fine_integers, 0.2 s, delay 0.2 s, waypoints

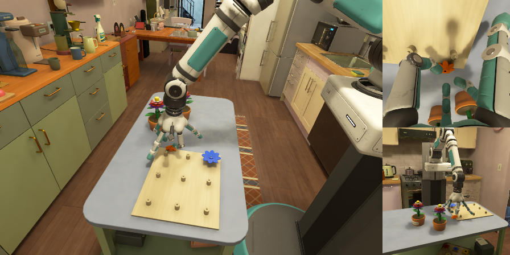R 645 47 42, 8 -7 -99, 76 -64 11, 33, tips 0 -25 132, 111 -36 131, 14 20 133, -14 20 132, -113 -36 129. Base. Camera 449 639 546, 17 -81 -57, -97 -24 6
64533,4698,4211,27531,12855,666,3293,0,-2487,13248,11052,-3559,13144,1441,1961,13258,-1412,1965,13236,-11263,-3646,12902,0,0,0

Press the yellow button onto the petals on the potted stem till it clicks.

65470,3687,3255,28246,13204,88,3293,0,-2420,13228,11398,-3656,12791,1455,1969,13253,-1412,1982,13230,-11244,-3620,12952,-80,0,1
